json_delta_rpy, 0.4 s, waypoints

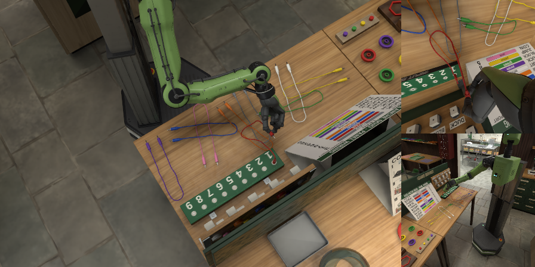R 380 -568 998, -19 -95 -25, 61 9 -79, 1, tips 18 35 107, 19 57 108, 7 45 62, -10 44 55. Base. Camera 136 -1114 2512, 0 36 -93, 99 -15 -6

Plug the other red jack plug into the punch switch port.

{"arm": {"position": {"x": -37.9, "y": -83.5, "z": 36.1}, "rotation": {"roll": -7.5, "pitch": 25.5, "yaw": -3.3}, "grip": 0.00, "thumb": {"thumb_x": 1.6, "thumb_y": 10.9, "thumb_z": -5.5}, "index": {"index_x": 1.9, "index_y": -9.7, "index_z": -5.4}, "middle": {"middle_x": 0.0, "middle_y": 0.1, "middle_z": 0.0}, "ring": {"ring_x": 0.0, "ring_y": 0.1, "ring_z": 0.0}}, "base": {"forward": -0.1, "left": 0.0, "turn_left": 0.0}}
